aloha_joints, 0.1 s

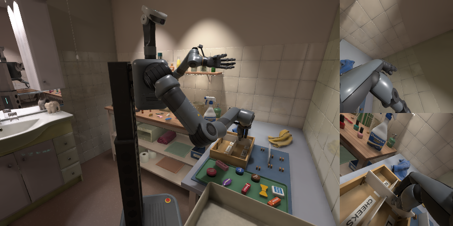R joints 29 32 -40 93 52 -53 -15, 597 -61 84, 6 5 -100, 56 83 8, 0, tips 17 40 123, 24 55 125, 6 53 124, -13 50 121. L joints 39 62 -10 137 -147 64 -21, 531 66 568, 59 -79 14, -79 -54 30, 96, tips 17 13 122, 29 -106 123, 6 -107 125, -18 -107 121. Torso joints 764. Base. Camera 32 -875 552, 13 94 -32, 99 -14 -1
[0.679, 1.089, -0.172, 2.396, -2.558, 1.113, -0.371, 1.00, 0.017, 0.013, 0.122, 0.029, -0.106, 0.123, 0.006, -0.107, 0.125, -0.018, -0.107, 0.121, 0.509, 0.554, -0.704, 1.617, 0.907, -0.932, -0.269, 0.00, 0.017, 0.040, 0.123, 0.024, 0.055, 0.125, 0.006, 0.053, 0.124, -0.013, 0.050, 0.121, 0.764, 0.000, 0.000, 0.000]

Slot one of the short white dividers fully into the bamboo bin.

[0.681, 1.088, -0.175, 2.393, -2.559, 1.112, -0.372, 1.00, 0.017, 0.013, 0.122, 0.029, -0.106, 0.124, 0.006, -0.107, 0.125, -0.018, -0.107, 0.121, 0.504, 0.547, -0.711, 1.595, 0.908, -0.918, -0.282, 0.00, 0.022, 0.073, 0.106, 0.022, 0.031, 0.113, 0.006, 0.046, 0.121, -0.012, 0.044, 0.118, 0.763, 0.000, 0.000, 0.000]
